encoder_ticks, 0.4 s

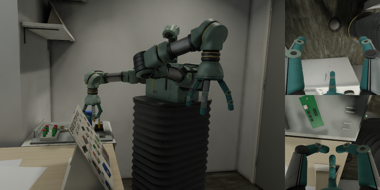R joints 78 56 -79 127 -133 116 80, 392 -254 137, 0 0 -100, -66 75 0, 20, tips 0 -18 132, 16 9 133, -15 9 132. L joints 99 1 65 106 17 143 101, 330 501 333, 0 0 -100, 0 -100 0, 142, tips 0 82 147, 71 -41 147, -71 -41 147. Torso joints 321. Base. Camera 971 996 470, -59 -79 -13, -80 60 3
2939,2687,1147,3489,529,3371,2955,20,0,-18,132,16,9,133,-15,9,132,3176,2064,2789,3257,2242,3679,3195,142,0,82,147,71,-41,147,-71,-41,147,321,0,0,2048

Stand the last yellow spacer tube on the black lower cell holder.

2933,2731,1150,3508,536,3361,2935,24,0,-20,132,18,10,133,-17,11,132,3177,2064,2789,3258,2242,3678,3195,142,0,82,147,71,-41,147,-71,-41,147,321,0,0,2048
